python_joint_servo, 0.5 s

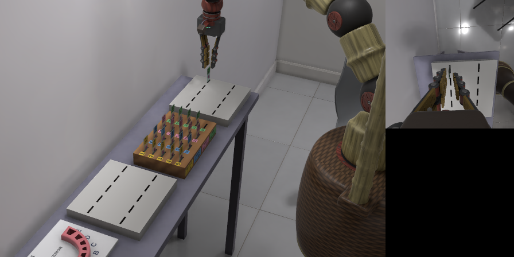R joints 15 46 20 55 0 59 58, 768 -202 111, -1 0 -100, -96 -28 1, 16. Torso joints 282. Base. Camera -365 1246 1083, 52 -63 -57, -76 -65 3
arm.servo_j([0.267, 0.807, 0.350, 0.951, -0.002, 1.033, 1.016])
arm.gripper.move(0.016)
torso.move(0.282)
base.move(0.000, 0.000, 0.000)

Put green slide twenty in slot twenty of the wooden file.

arm.servo_j([0.268, 0.822, 0.358, 0.950, -0.002, 1.011, 1.016])
